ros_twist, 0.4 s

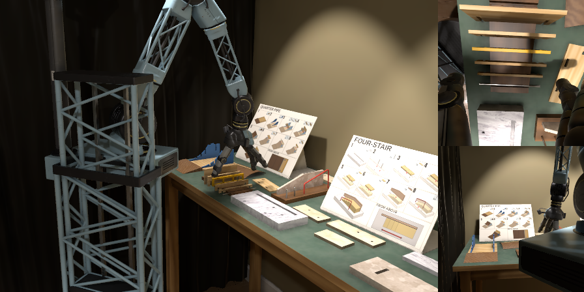R 401 -258 943, 9 12 -99, 79 -61 0, 152, tips 0 -93 176, 30 122 159, 0 90 178, -30 125 157. Camera -1328 -897 1505, 90 37 -25, 38 -92 1

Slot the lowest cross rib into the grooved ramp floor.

twist: {linear: {x: -0.011, y: -0.005, z: -0.087}, angular: {x: -0.05, y: -0.03, z: 0.00}}
gripper: {position: 0.152}
thumb: {thumb_x: 0.000, thumb_y: 0.000, thumb_z: 0.000}
index: {index_x: 0.000, index_y: 0.000, index_z: 0.000}
middle: {middle_x: 0.000, middle_y: 0.000, middle_z: 0.000}
ring: {ring_x: 0.000, ring_y: 0.000, ring_z: 0.000}
